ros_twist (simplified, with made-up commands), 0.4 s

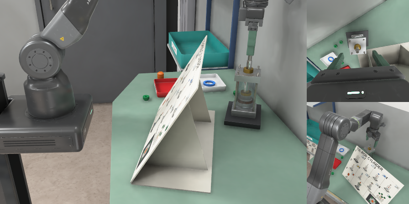R 683 6 242, 0 0 -100, -31 -95 0, 90. Base. Camera 373 -956 531, 1 90 -44, 100 -2 -2

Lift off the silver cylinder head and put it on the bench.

twist: {linear: {x: 0.003, y: 0.003, z: -0.032}, angular: {x: 0.00, y: 0.00, z: 0.00}}
gripper: {position: 0.090}
cmd_vel: {linear: {x: 0.000, y: 0.000}, angular: {z: 0.000}}
